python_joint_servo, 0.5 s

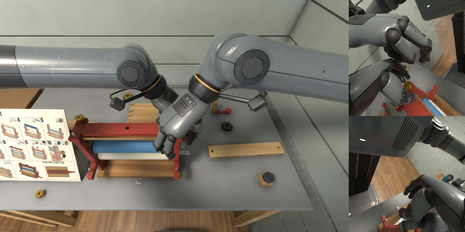R joints 68 66 -50 139 121 -68 -37, 323 -14 332, 0 0 -100, -52 85 0, 37, tips 17 20 124, 26 74 125, 6 74 124, -13 40 67. L joints 85 65 -76 130 118 -51 -37, 391 -6 287, 1 -1 -100, 34 94 0, 38, tips 16 -20 123, 26 -74 124, 6 -74 124, -13 -40 66. Torso joints 691. Base. Head 0 50. Camera 127 0 680, 64 0 -77, 0 -100 0
right.servo_j([1.192, 1.148, -0.866, 2.420, 2.109, -1.195, -0.643])
right.gripper.move(0.037)
right.move_thumb(0.017, 0.020, 0.124)
right.move_index(0.026, 0.074, 0.125)
right.move_middle(0.006, 0.074, 0.124)
right.move_ring(-0.013, 0.040, 0.067)
left.servo_j([1.483, 1.139, -1.319, 2.262, 2.053, -0.895, -0.645])
left.gripper.move(0.038)
left.move_thumb(0.016, -0.020, 0.123)
left.move_index(0.026, -0.074, 0.124)
left.move_middle(0.006, -0.074, 0.124)
left.move_ring(-0.013, -0.040, 0.066)
torso.move(0.691)
base.move(0.000, 0.000, 0.000)
head.move(-0.002, 0.881)

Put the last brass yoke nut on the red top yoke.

right.servo_j([1.193, 1.147, -0.866, 2.421, 2.108, -1.194, -0.641])
left.servo_j([1.495, 1.166, -1.271, 2.251, 2.111, -0.942, -0.662])
left.gripper.move(0.037)
left.move_thumb(0.017, -0.020, 0.123)
left.move_ring(-0.013, -0.041, 0.066)
